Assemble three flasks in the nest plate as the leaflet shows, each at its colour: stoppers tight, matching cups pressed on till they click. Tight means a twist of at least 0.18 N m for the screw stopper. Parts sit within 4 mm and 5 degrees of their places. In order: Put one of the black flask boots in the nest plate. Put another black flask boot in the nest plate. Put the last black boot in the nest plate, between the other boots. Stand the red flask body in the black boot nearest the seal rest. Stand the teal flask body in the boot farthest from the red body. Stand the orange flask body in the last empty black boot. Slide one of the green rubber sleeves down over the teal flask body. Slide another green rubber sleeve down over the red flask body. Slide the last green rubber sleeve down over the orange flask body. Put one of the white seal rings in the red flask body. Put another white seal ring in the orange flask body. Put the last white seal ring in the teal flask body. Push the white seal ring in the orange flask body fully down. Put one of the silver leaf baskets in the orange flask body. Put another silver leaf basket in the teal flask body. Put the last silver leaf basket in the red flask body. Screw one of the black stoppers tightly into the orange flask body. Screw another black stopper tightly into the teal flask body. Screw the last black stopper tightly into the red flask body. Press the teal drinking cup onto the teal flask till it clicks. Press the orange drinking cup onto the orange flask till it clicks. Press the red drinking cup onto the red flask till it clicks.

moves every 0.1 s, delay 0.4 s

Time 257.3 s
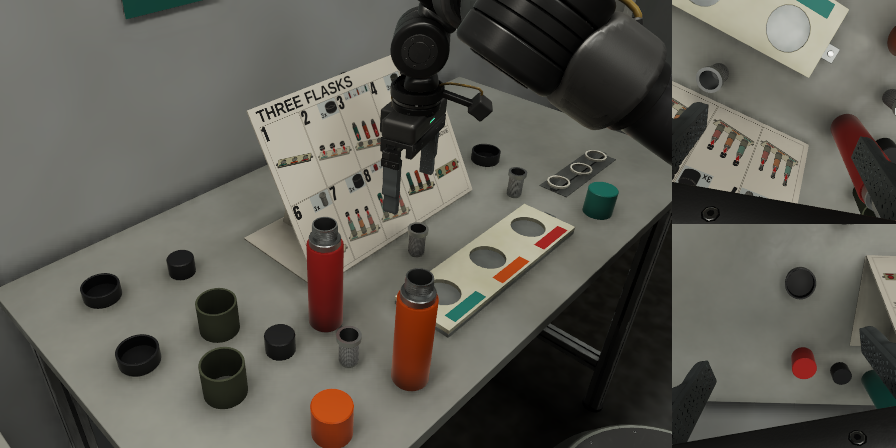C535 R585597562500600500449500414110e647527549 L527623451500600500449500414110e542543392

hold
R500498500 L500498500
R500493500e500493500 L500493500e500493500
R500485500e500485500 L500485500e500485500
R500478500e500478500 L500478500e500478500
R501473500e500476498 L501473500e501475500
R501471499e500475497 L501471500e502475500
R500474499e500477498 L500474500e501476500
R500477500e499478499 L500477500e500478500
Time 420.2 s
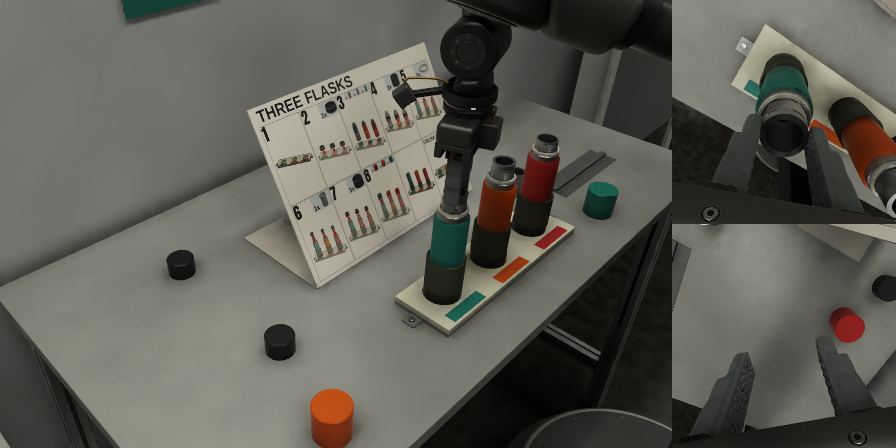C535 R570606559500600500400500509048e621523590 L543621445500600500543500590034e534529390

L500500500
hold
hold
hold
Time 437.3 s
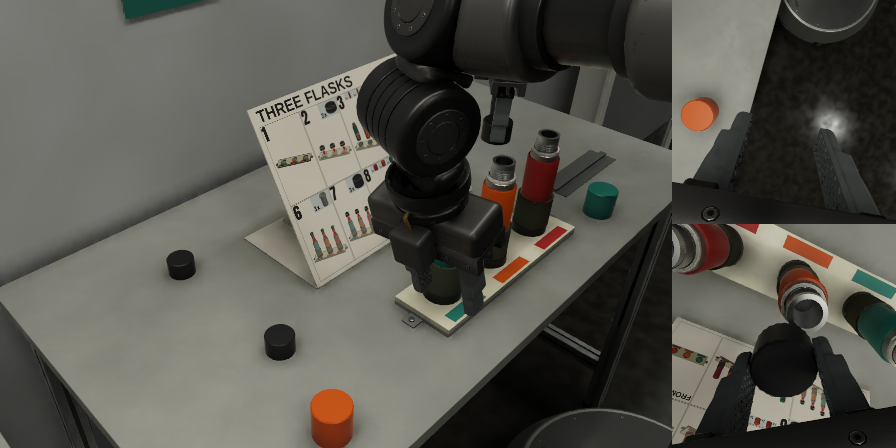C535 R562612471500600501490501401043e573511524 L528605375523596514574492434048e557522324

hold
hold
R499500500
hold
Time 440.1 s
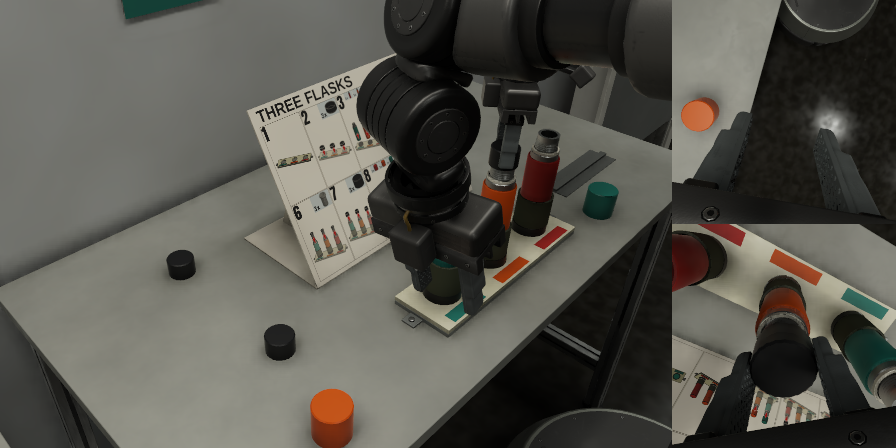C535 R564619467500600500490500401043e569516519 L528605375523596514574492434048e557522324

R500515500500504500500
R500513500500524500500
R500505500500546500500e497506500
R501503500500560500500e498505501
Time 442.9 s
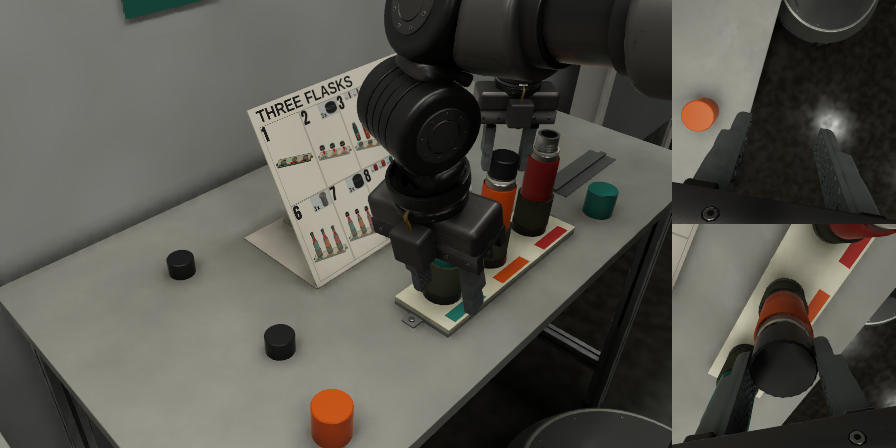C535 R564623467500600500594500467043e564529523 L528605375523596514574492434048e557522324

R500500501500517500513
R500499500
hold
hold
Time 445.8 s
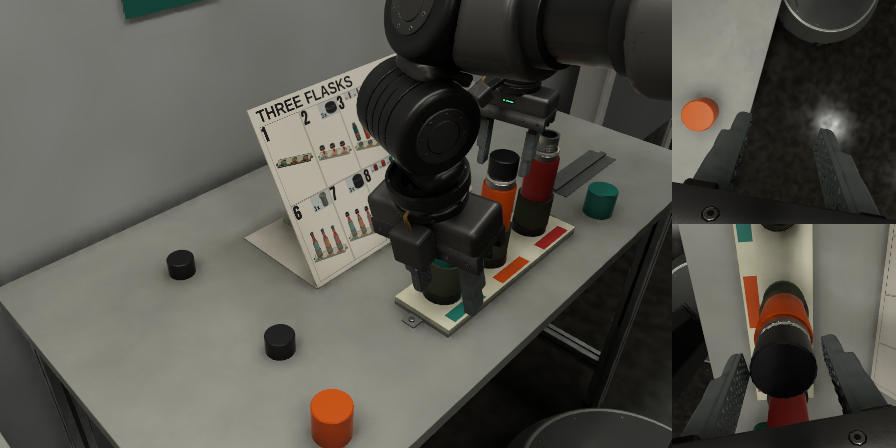C535 R564623467500600499408500540056e567521520 L528605375523596514574492434048e558522324

R500500501500436500500e504492494
R500500501500436500500
R500499500500436500500
R501500499500440500500
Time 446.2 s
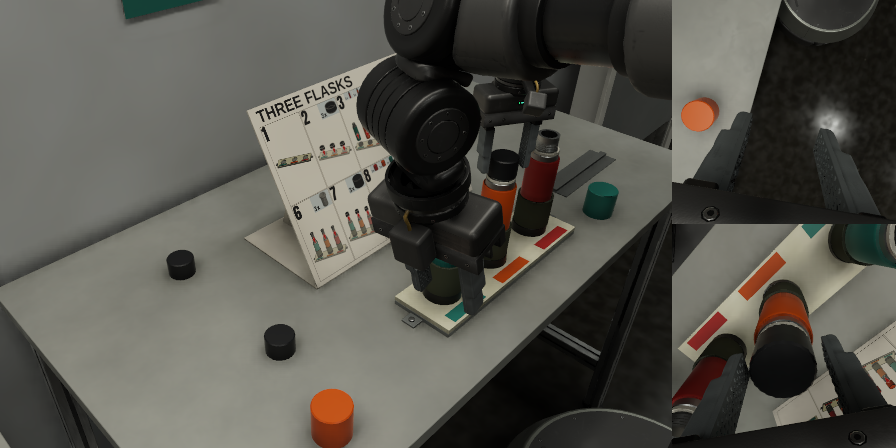C535 R564623467500600500417500444056e568518518 L528605375523596514574492434048e557522324

R500500500500460500500
hold
hold
hold
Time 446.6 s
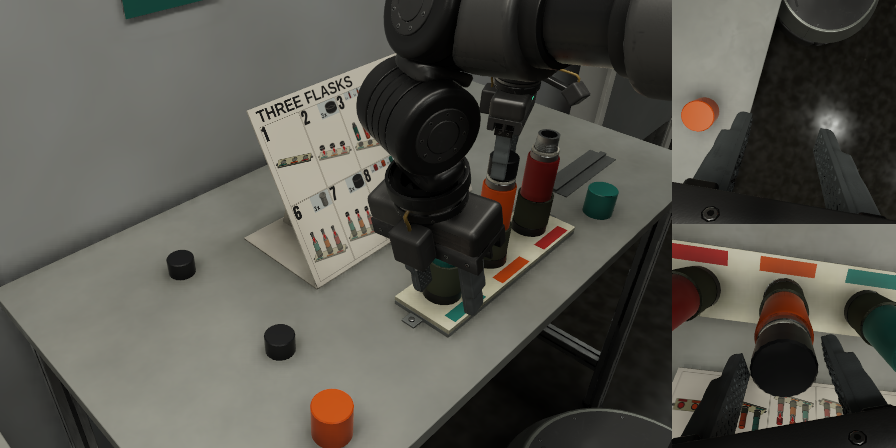C535 R564623467500600500489500401056e569515516 L528605375523596514574492434048e557522324

R501500500
R501500500500500500476
hold
hold
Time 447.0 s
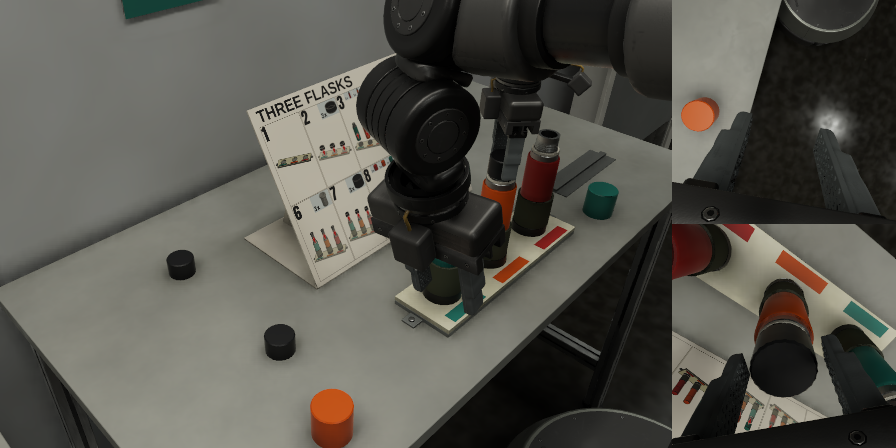C535 R564623467500600500504500400056e569515516 L528605375523596514574492434048e557522324

hold
hold
hold
hold
R501501500
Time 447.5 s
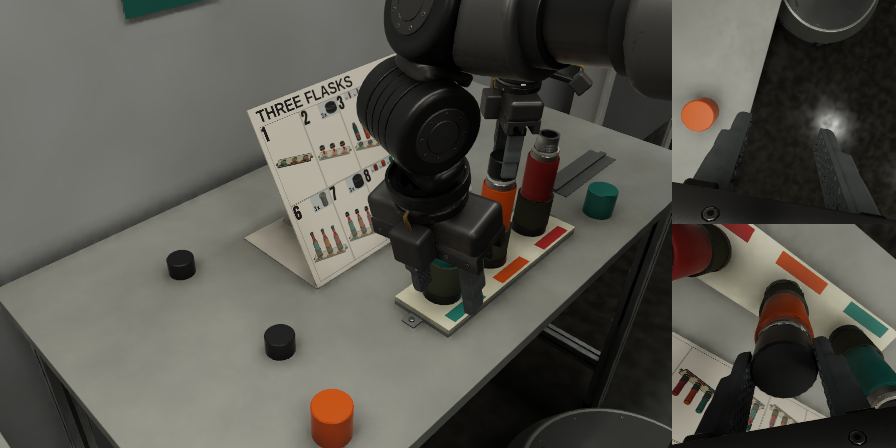C535 R564623467500600500504500400043e569515516 L528605375523596514574492434048e557522324

R501503500500504500500
R500503500500524500500e499502499
R500503501500547500500
R500503501500561500500
R500503501500564500500
R500503500500565500500e496508503
R500503500500565500500
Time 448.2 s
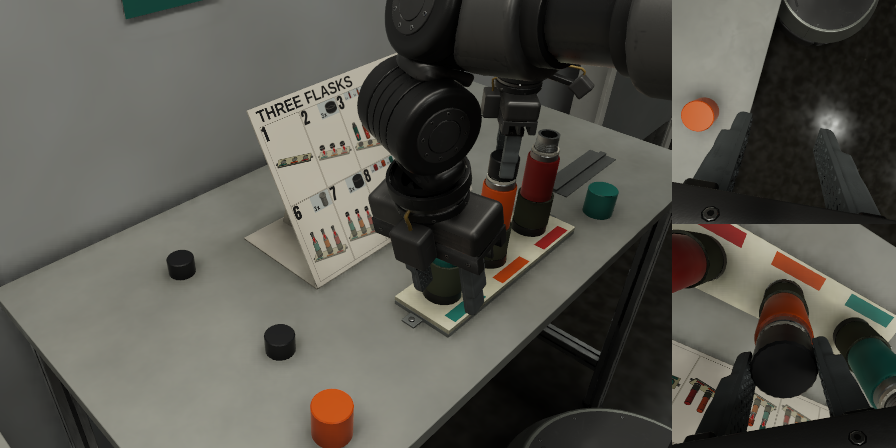C535 R564623467500600500473500404043e569516516 L528605375523596514574492434048e557522324

R501503500500566500500
R501503500500565500500e497508503
R500503501500565499500
R500503501500565499500
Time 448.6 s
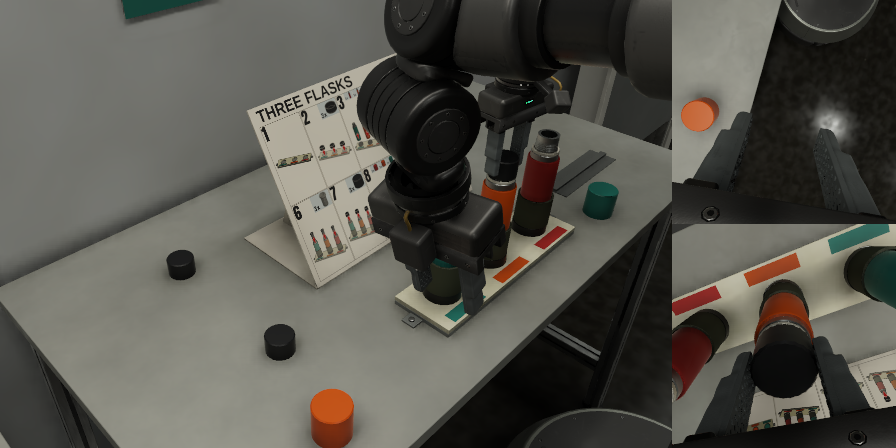C535 R564623467500600500409500460043e568518518 L528605375523596514574492434048e557522324

R500503500500564500500e496508503
R501503500500564500500
R501503500500565500500e497507501
R501503500500566500500
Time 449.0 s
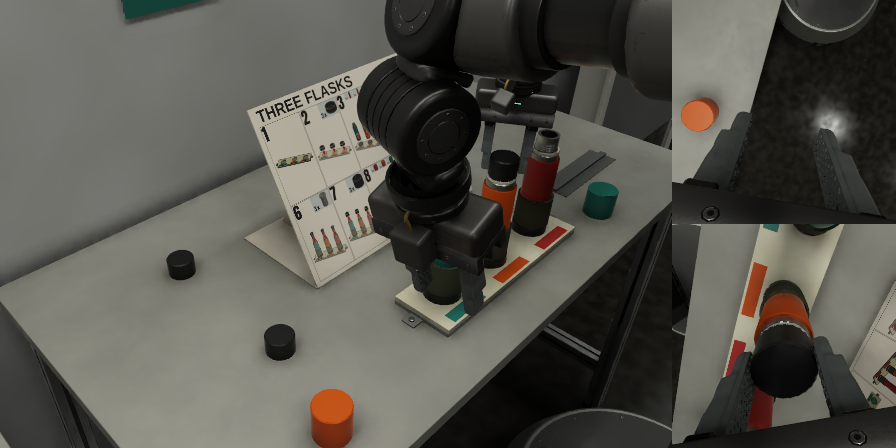C535 R564623467500600500417500555043e567521520 L528605375523596514574492434048e558522324

R500503500499565500500
R500503500499564500500e497508503
R500503500499565500500
R500503500500565500500
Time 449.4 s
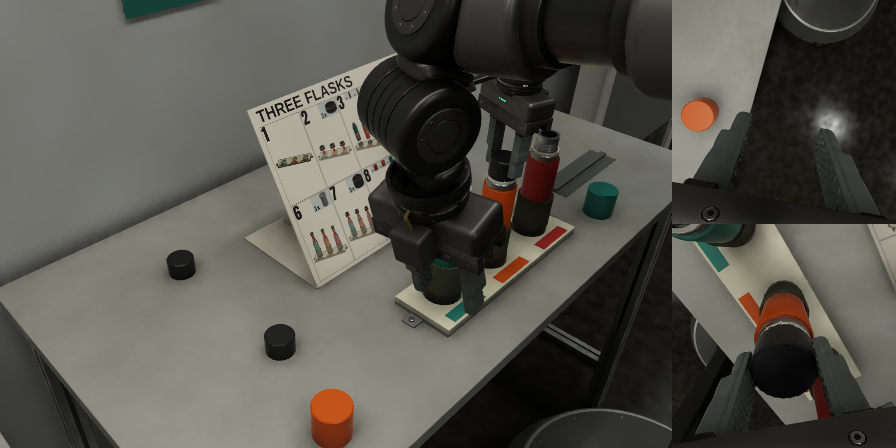C535 R564624467499600500479500598043e566523520 L528605375523596514574492434048e557522324

R500503500500565500500e497508502
R500503500499565500500
R500503500499564500500e498507501
R500503500500564500500
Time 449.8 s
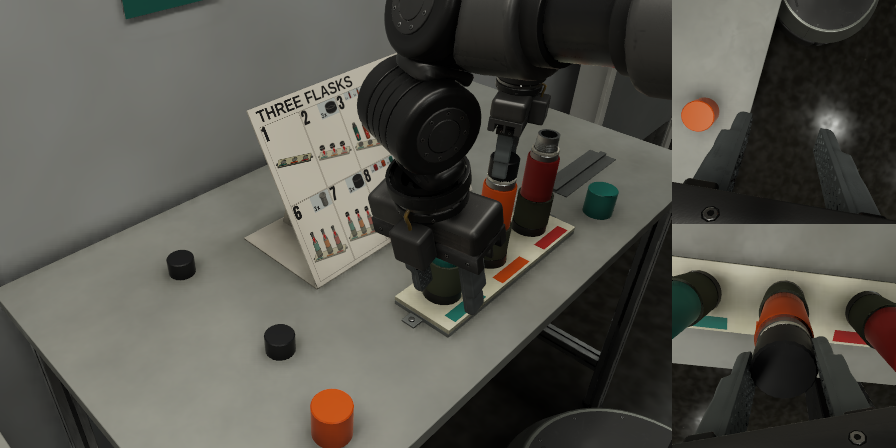C535 R564624467499600500562500578043e565526521 L528605375523596514574492434048e557522324

R500503500500564500500
R500503500500565500500e498508502
R500503500500566500500
R500503501500561500500
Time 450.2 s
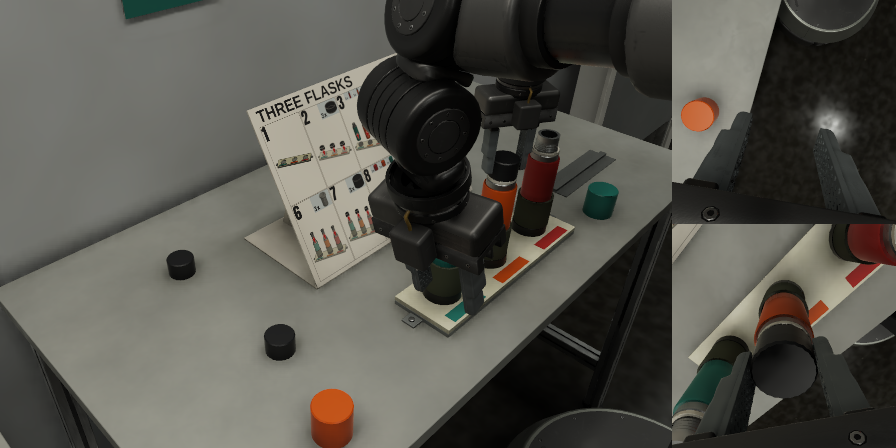C535 R564624467500600500600500502043e564528522 L528605375523596514574492434048e557522324

R500502501500541500500
R500500501500517500513
hold
hold
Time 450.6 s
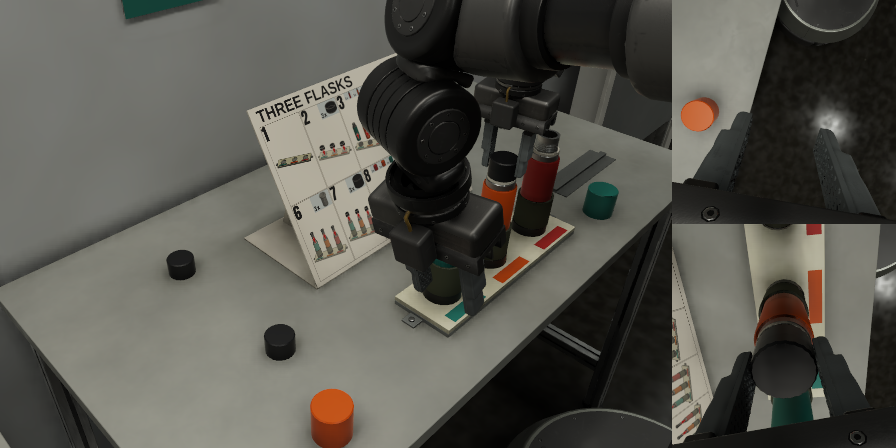C535 R564624467500600501565500424043e564531523 L528605375523596514574492434048e558522324

hold
hold
hold
hold
hold
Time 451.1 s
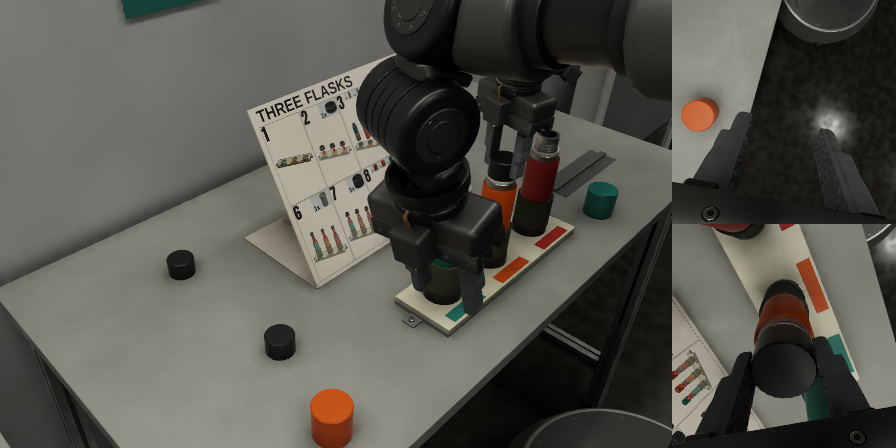C535 R564624467500600500554500416043e564532523 L528605375523596514574492434048e558522324

R500500500500497500500
R500500500500479500500
R500500500500459500500e502492497
R500500500500447500500
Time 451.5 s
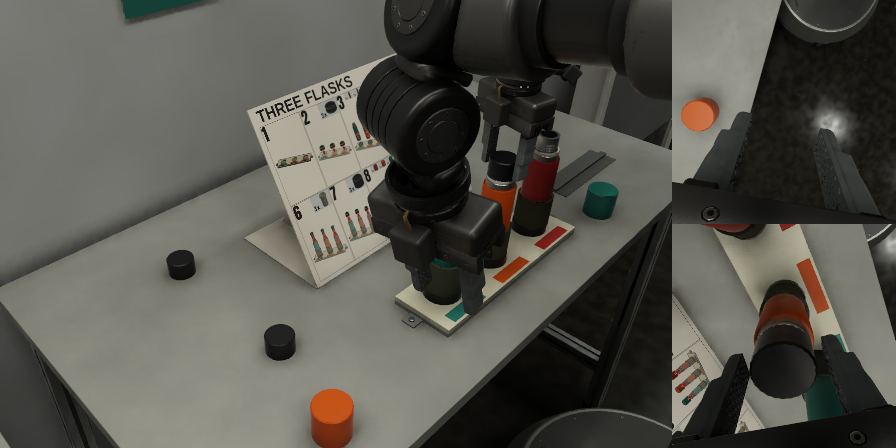C535 R564624467500600501554500416056e563532523 L528605375523596514574492434048e558522324

R500499500500444500500
R501499500500444500500
R500500500500444500500
R500500500500444500500e502493497
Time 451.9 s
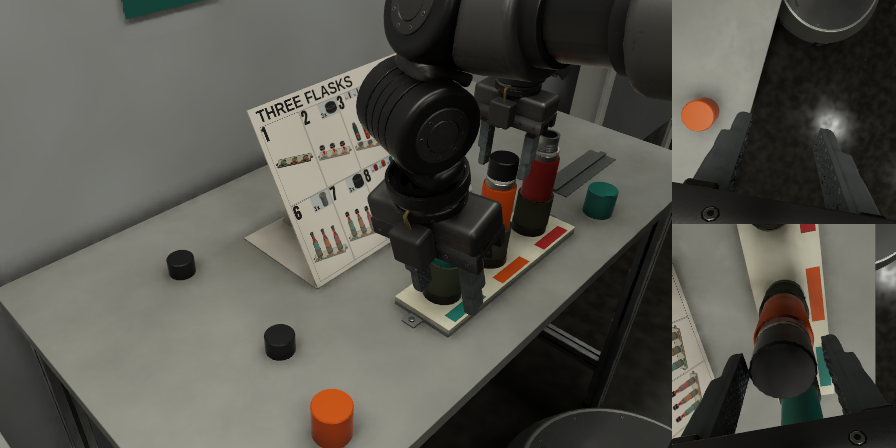C535 R564624467500600501585500448056e564530522 L528605375523596514574492434048e557522324

R500500500500444500500
R500500500500444500500
R501500500500444500500
R500500500500444500500
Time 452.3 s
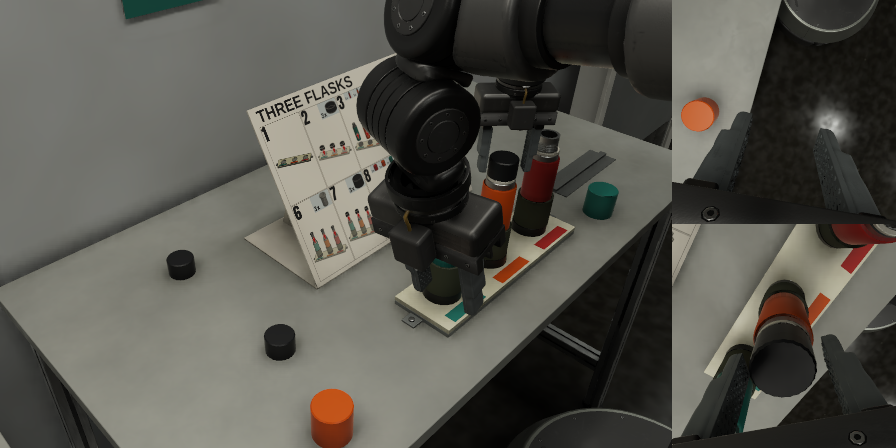C535 R564624467500600500597500523056e564528522 L528605375523596514574492434048e557522324

R500500500500445500500e502493498
R500500500500445500500
R501499500500448500500
R501500500500465500500
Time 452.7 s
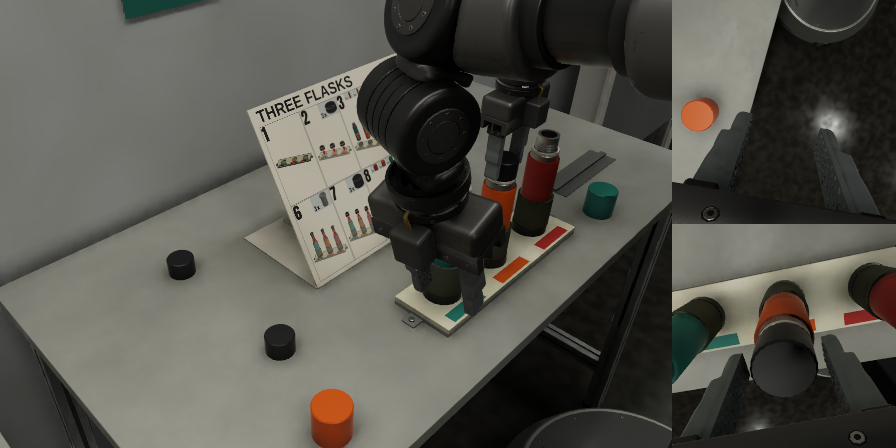C535 R564624467500600500553500585056e565526521 L528605375523596514574492434048e557522324

R500500501
hold
hold
hold
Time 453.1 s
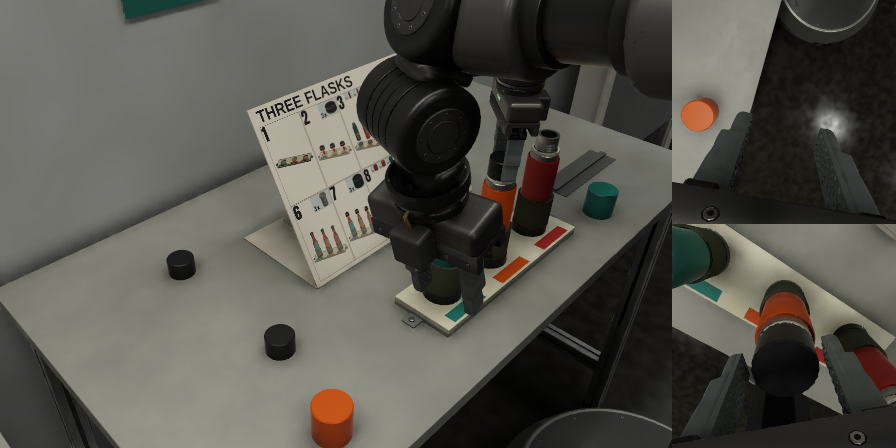C535 R564624467500600500488500599056e566524521 L528605375523596514574492434048e557522324

R500500500500500500476
hold
hold
hold
R501500500
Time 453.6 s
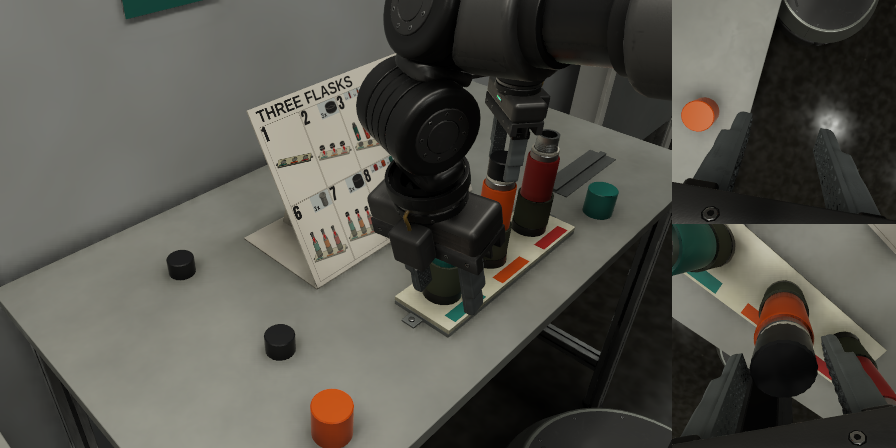C535 R564624467500600500487500599056e566524521 L528605375523596514574492434048e557522324

hold
R501501500
R500503500
R500504500500513500500
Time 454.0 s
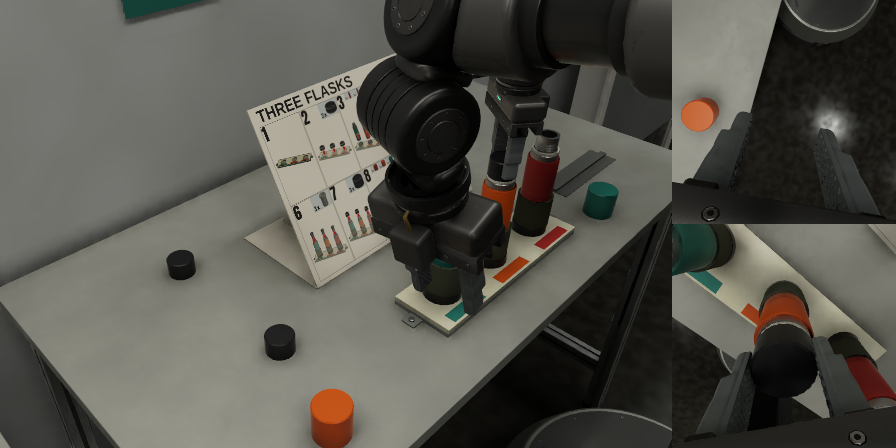C535 R564624467500600500487500599043e566524521 L528605375523596514574492434048e557522324

R500504500500536500500e498505500
R500504500499556500500e498506501
R500504500499563500500e498507501
R500504500500564500500e497509502
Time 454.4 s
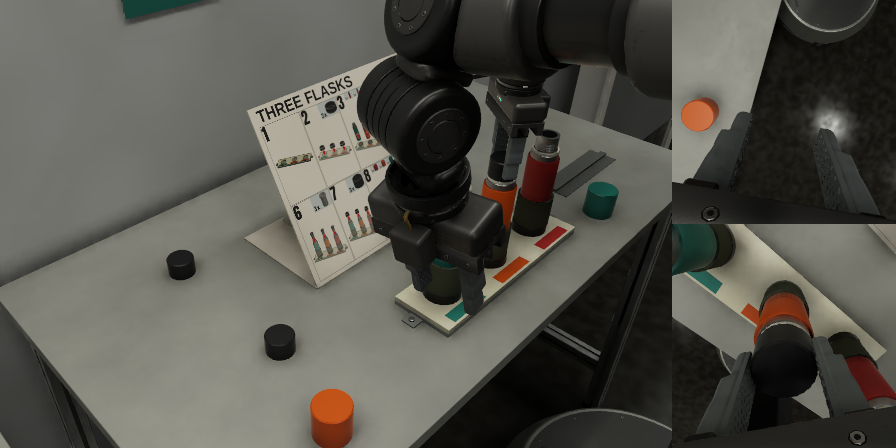C535 R564624467499600500492500600043e566525521 L528605375523596514574492434048e557522324

R500504500500565500500e497509501
R500504500499565500500e497510503
R500504500499564500500e497509502
R500507500499557500500
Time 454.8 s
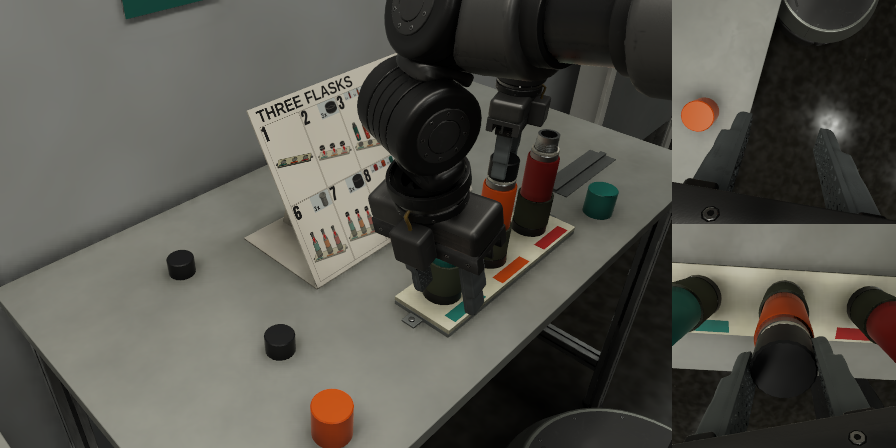C535 R564624467499600500566500575043e565526521 L528605375523596514574492434048e557522324

R499511500500544500500
R499513500500534500500
R499513501500529500500
R499512502500525500500
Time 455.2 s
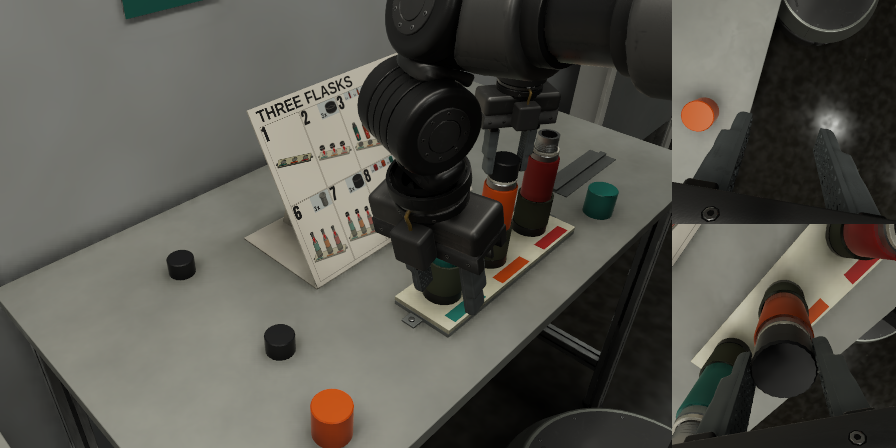C535 R565624467500600500600500500043e564529522 L528605375523596514574492434048e557522324

R498500501500493500500
hold
hold
hold
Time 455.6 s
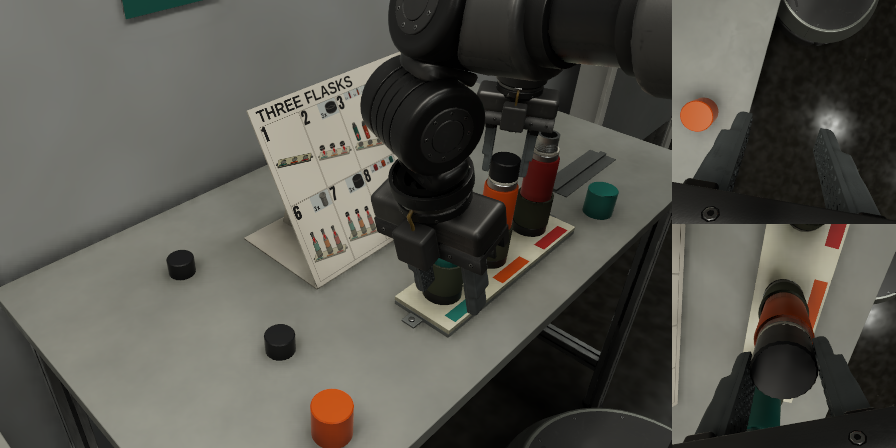C535 R565624467500600500591500459043e564531522 L529605375523596514574492434048e557522324

R500501500500500500500
R500500500
R500499500
R500498500500500500513
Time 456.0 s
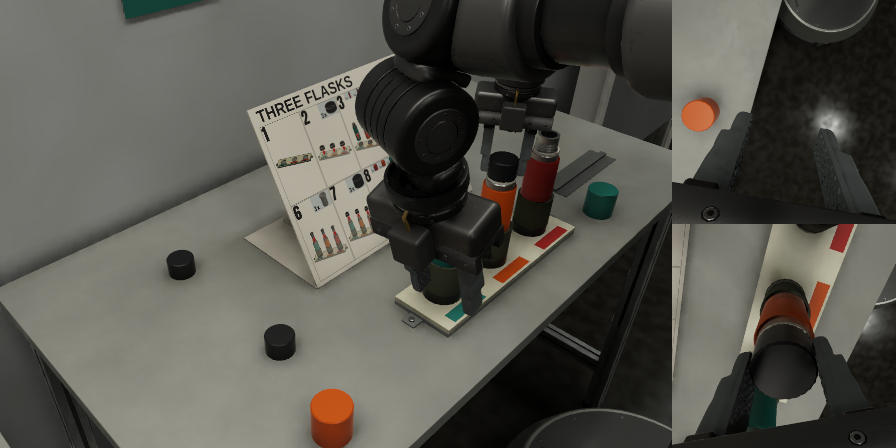C535 R564624467500600500597500474043e564530522 L528605375523596514574492434048e557522324

hold
hold
hold
hold
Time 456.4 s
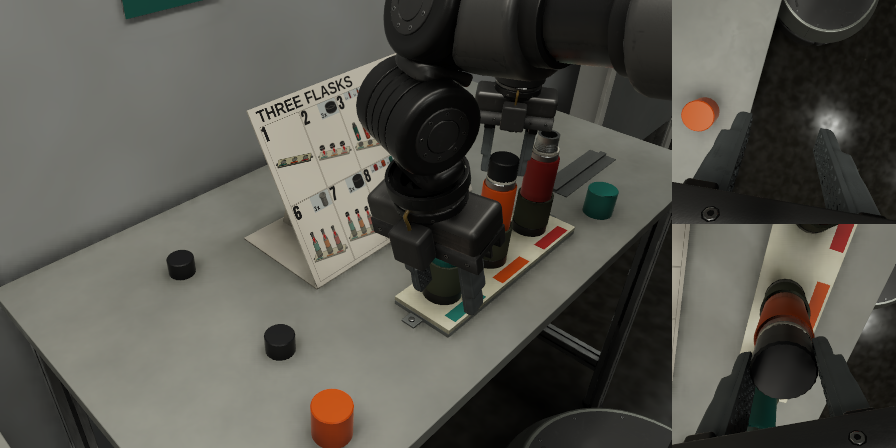C535 R564624467500600500597500474050e564530522 L528605375523596514574492434048e557522324

hold
R500486505 L491510508497488500514
R501472513 L482520516493475499500
R502469530e517474533 L474529525490464499500
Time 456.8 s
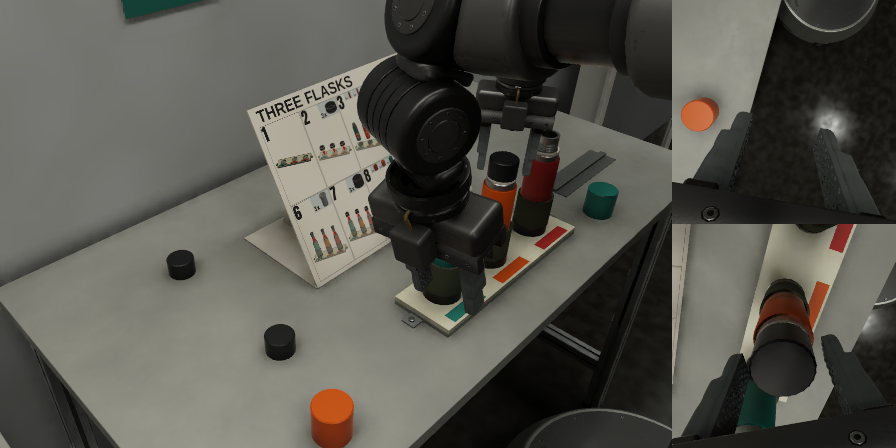C535 R564624467500600500597500474056e564530522 L528605375523596514574492434048e557522324

R503479547e520481546 L470532529489458499500
R504488557e522490555 L468534531489455500500
R505493560e525496557 L467535531489454500500
R505494559 L467535530490454501500
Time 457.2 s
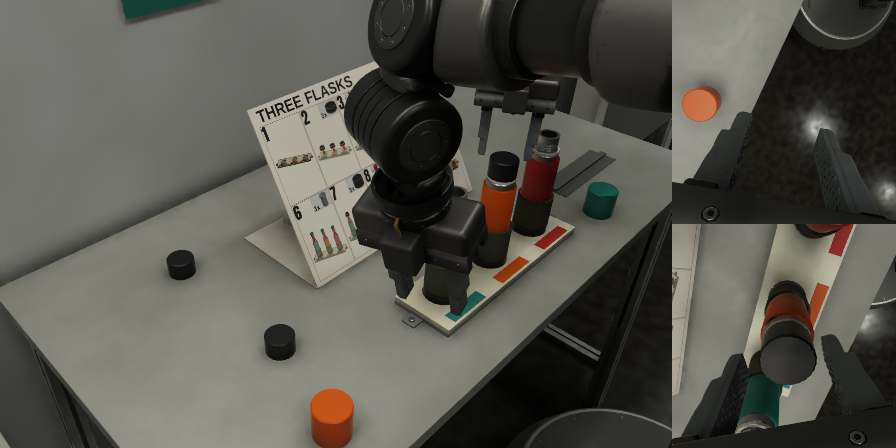C535 R565616472499600501597501474056e567524529 L522612380520597513590487458048e551525330

R504494559e534494552 L467536529491453501500
R504494559e538490547 L467535529492453502500
R504495559e540493545 L467535530492453503500
R505495559e541500544 L467535530493454503500
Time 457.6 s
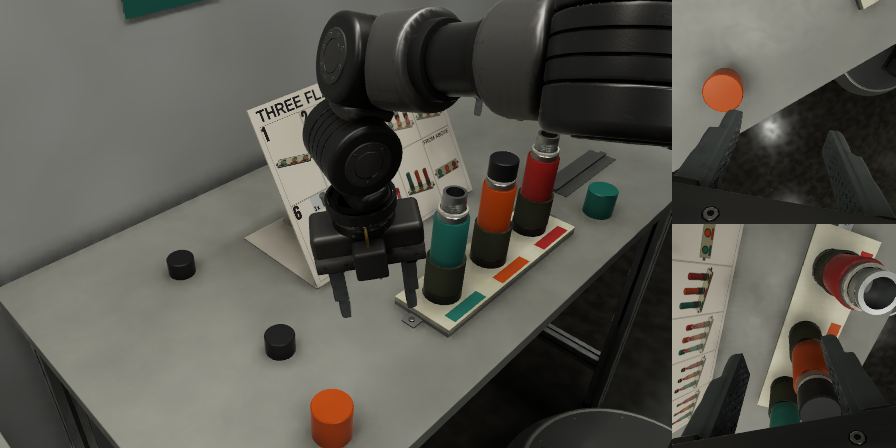C535 R566612495499600500597501474056e578521551 L509626392514599508597484521062e540533345

R505495559500500499500e541505542 L467535531494454503500
R504494560e543501536 L467535530495453504500
R503494559e543498530 L468534529495454505500
R504494558e541501526 L472530524496460504500
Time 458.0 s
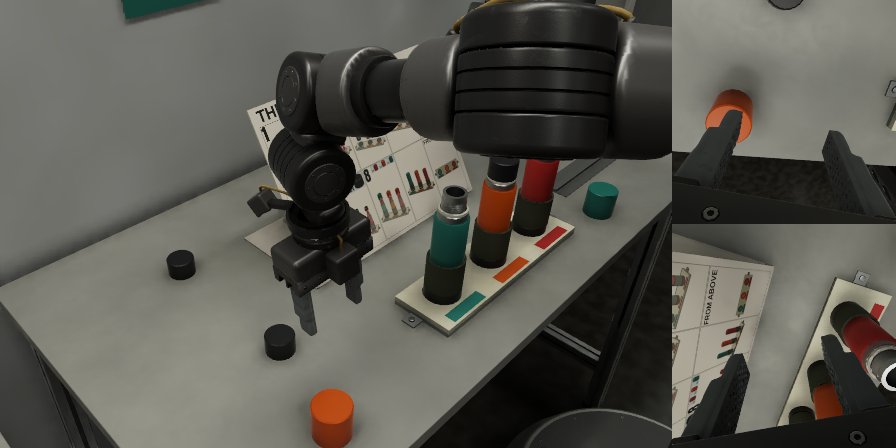C535 R568610518499600500597500474056e593519570 L496640404508600504564491576062e531545362

R504494557e538506524 L477523520497468504500
R504495550 L486513512499481503500
R503496541
R502497523
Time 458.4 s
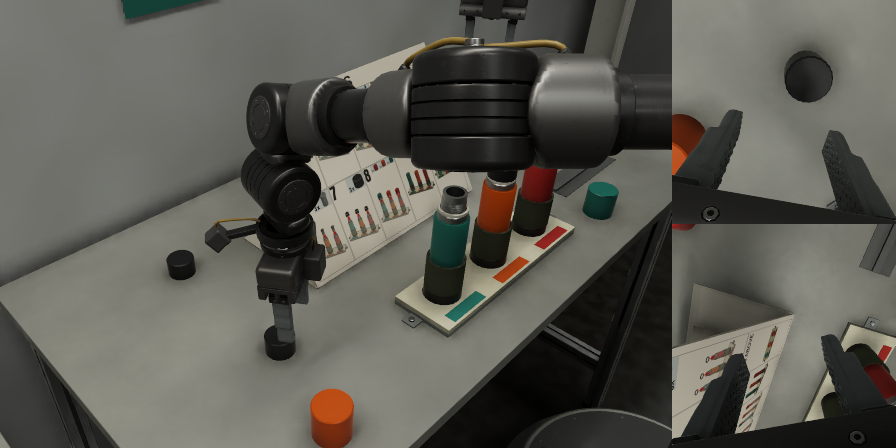C535 R569607545500600499597499474056e611520584 L483654416502600501504499600062e528560381

hold
hold
R499500499
hold
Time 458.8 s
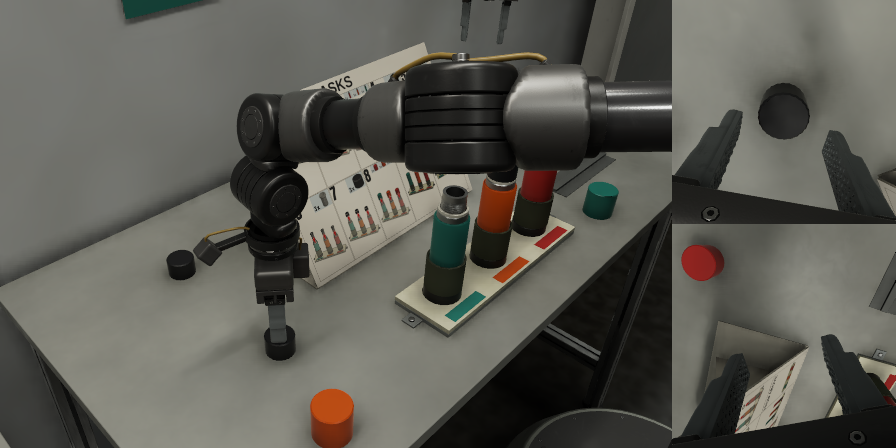C535 R571606559500600499597499474056e621523590 L481656418500600500492500600062e528564387

hold
L501514501
L501527501
L501533501
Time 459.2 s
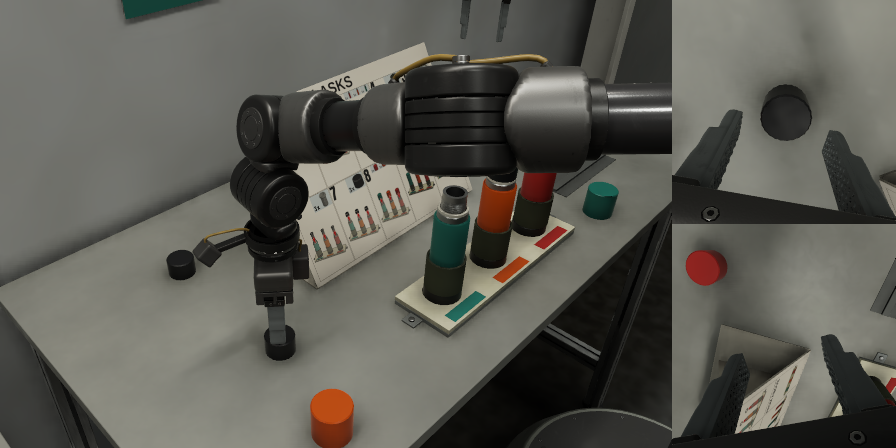C535 R570606559500600500597500474056e621523590 L480657418500600500492500600062e528564387

L500525500499500500500
L501515500
hold
L500500500
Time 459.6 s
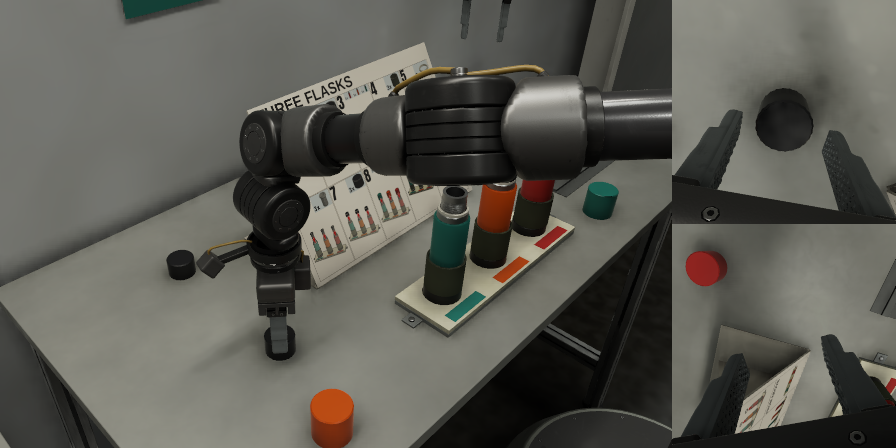C535 R571606559500600500597500474056e621523590 L481665418500600500492500600062e529570390

L500500500500500500470
hold
L500500500
hold
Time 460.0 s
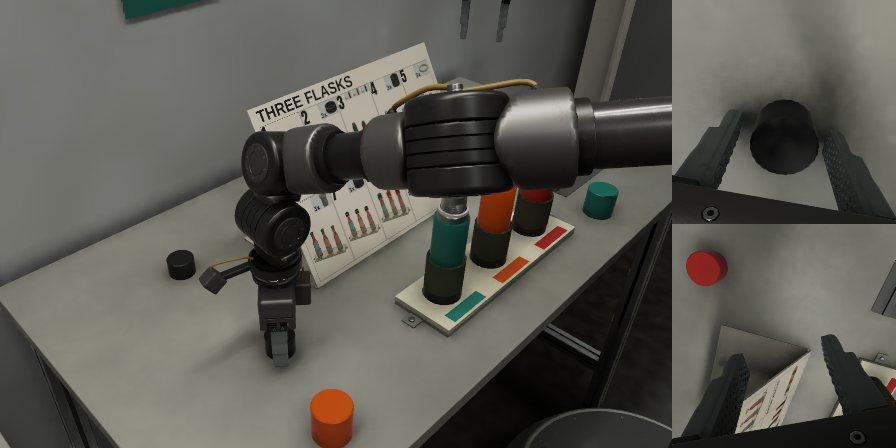C535 R571606559500600500597500474056e621523590 L481668419500600499492501600062e530572392

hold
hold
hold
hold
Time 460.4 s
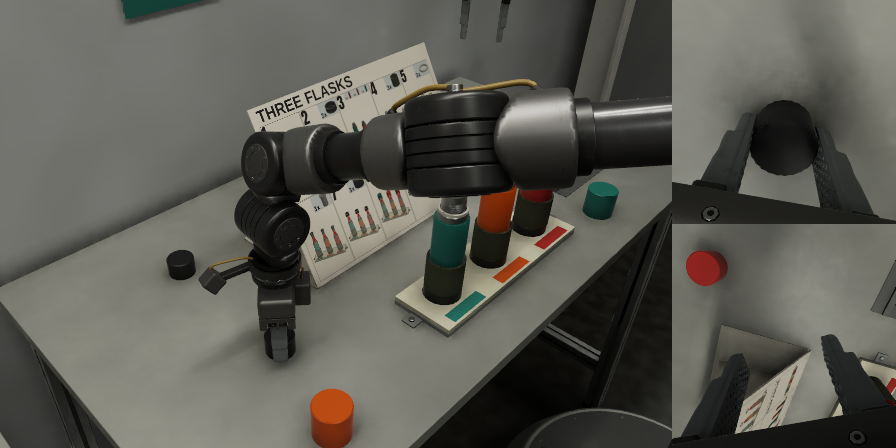C535 R570606559500600500597500474056e621523590 L481668419500600499492501600042e530573392

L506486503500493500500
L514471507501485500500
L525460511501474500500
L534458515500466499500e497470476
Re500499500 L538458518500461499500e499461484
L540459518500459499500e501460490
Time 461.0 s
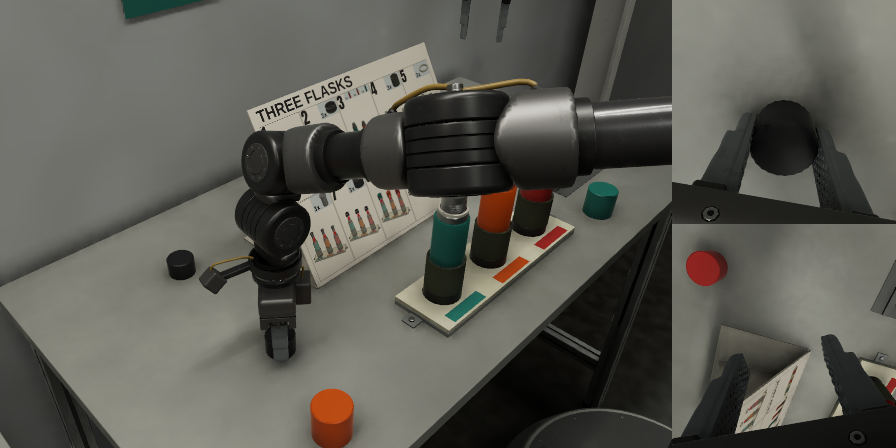C535 R570606559500600500597500474056e621523590 L482665420500600499487501599042e529569388

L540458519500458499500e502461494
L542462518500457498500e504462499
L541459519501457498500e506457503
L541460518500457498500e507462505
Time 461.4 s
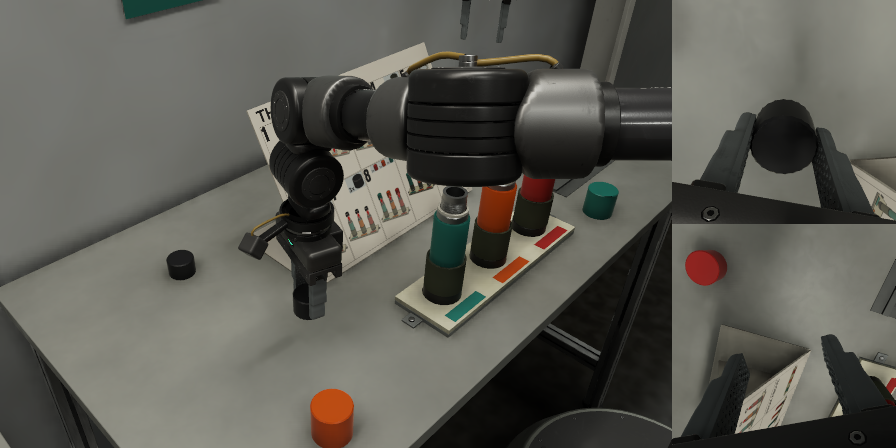C535 R570605559500600500597500474056e621522590 L495649425499600500443500582043e528555379

L541459519500457499500e508464507
L541460520500457499500e510462510
L542463520500456498500e510466511
L543468520500455498500e509474514
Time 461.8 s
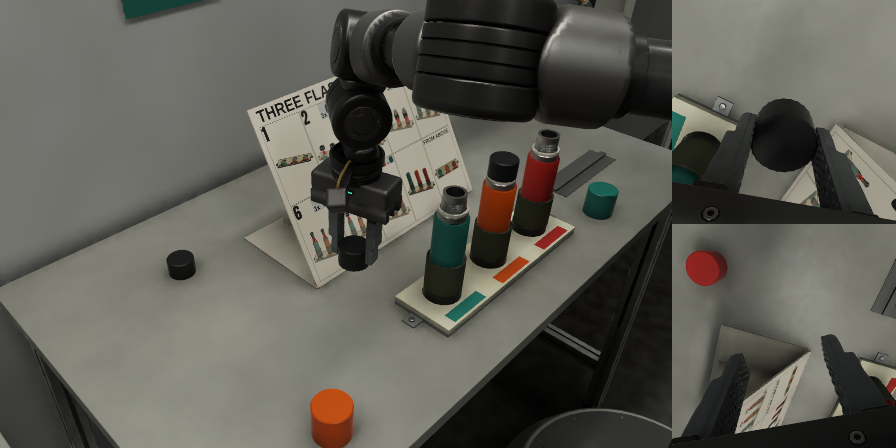C535 R570606559500600500597500474056e621523590 L511633433500600501407500537042e530539379

L538477517500460498500e507482513
L531486514500468499500e507484514
L518494509500481499500e505488509
hold
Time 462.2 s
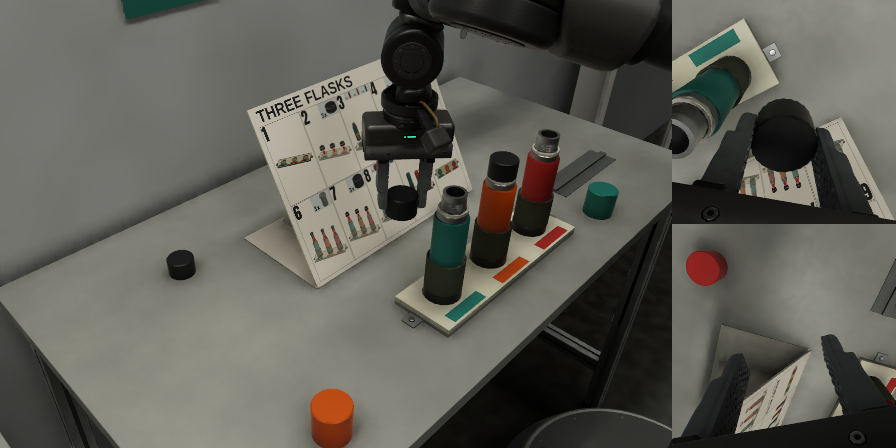C535 R571606559500600500597500474056e621522590 L529616441500600501404500471042e534526383

hold
L500500499
hold
L503500500
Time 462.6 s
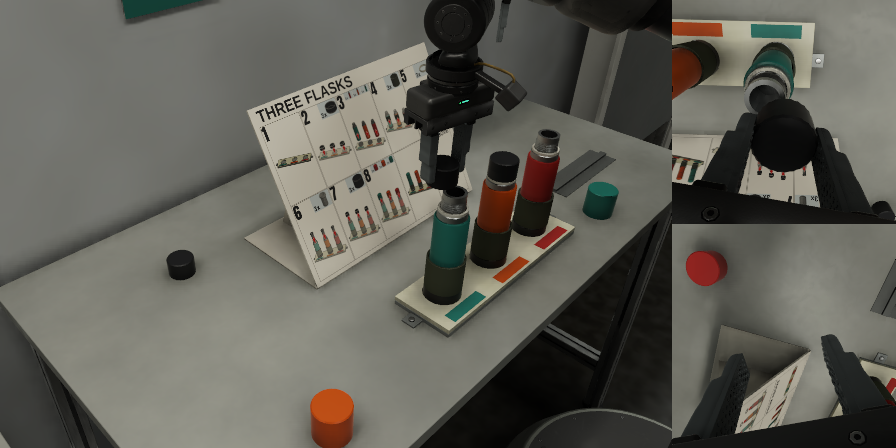C535 R571606559500600500597500474056e621522590 L538612445501600501417501444042e536522387

L508501501
L511503500
L510505500499500500500
L508506500
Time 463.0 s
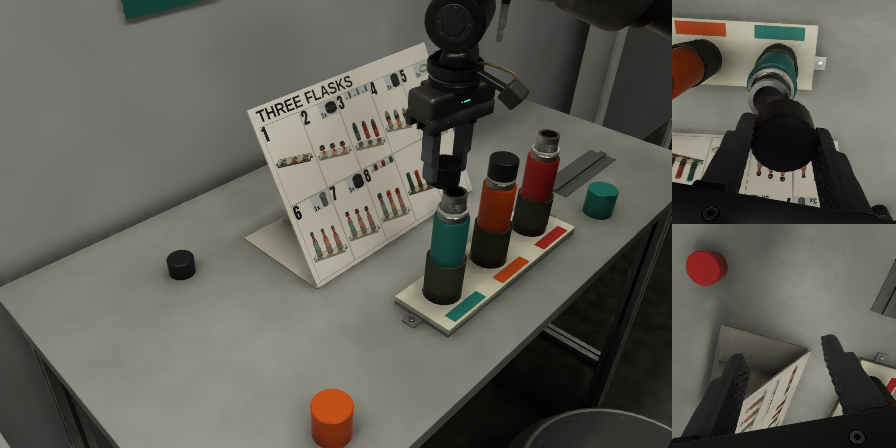C535 R570606559500600500597500474056e621522590 L538613445501600501417501444042e536522387

L505506500
L502506500
L501507500
L501507500
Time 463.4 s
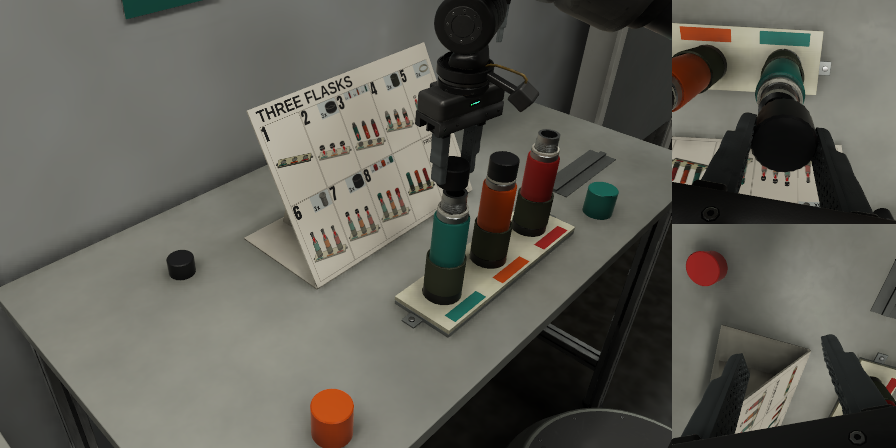C535 R570606559500600500597500474056e621522590 L542614445501600500417501444042e536523388

L500507499
L500506499500500501500
hold
hold
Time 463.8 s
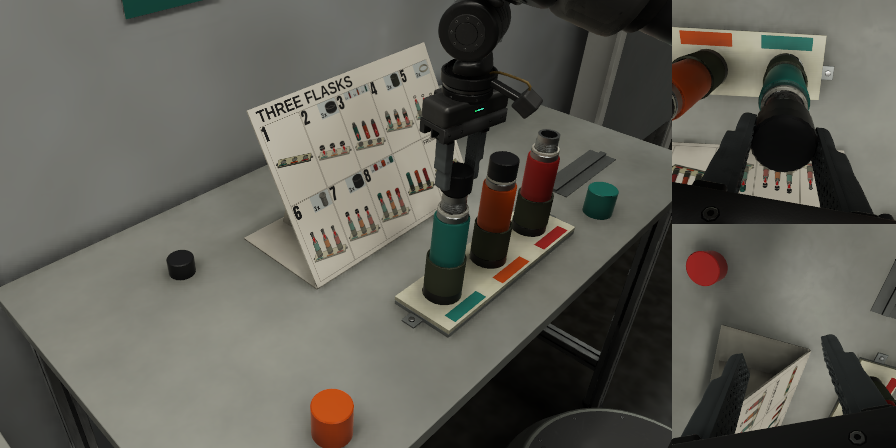C535 R570606559500600500597500474056e621522590 L542617445501600500417501444042e535524389

hold
L500508500
L500515500500504500500
L500514500500523500500
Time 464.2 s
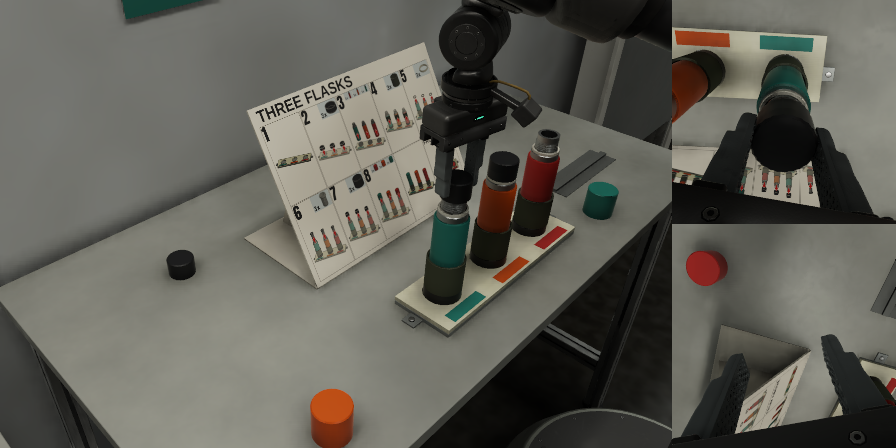C535 R570606559500600500597500474056e621522590 L542619445500600500417500444042e535525389

L500505500500545500500e501497502
L500503499500558500500e503493503
L500503499500561500500
L500503499500562500500
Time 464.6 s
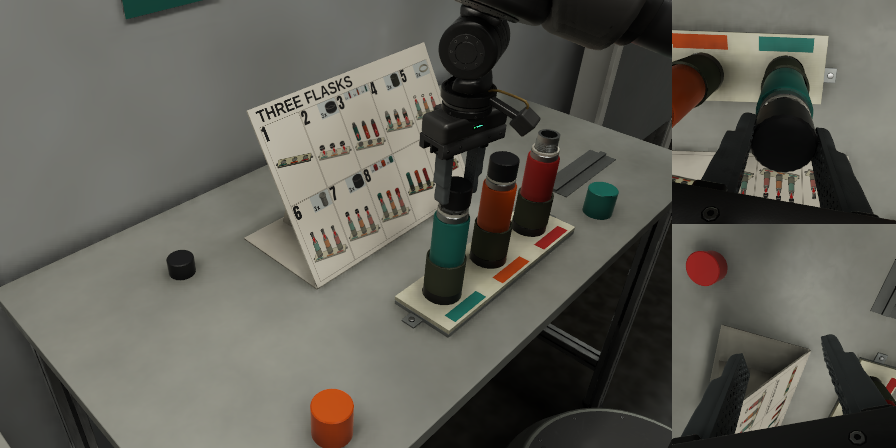C535 R570606559500600500597500474056e621522590 L542622445500600500408500461042e534528390

L500503499500563500500e503494503
L500503499500562500500
L500503499500562500500e503493504
L500503500500562500500
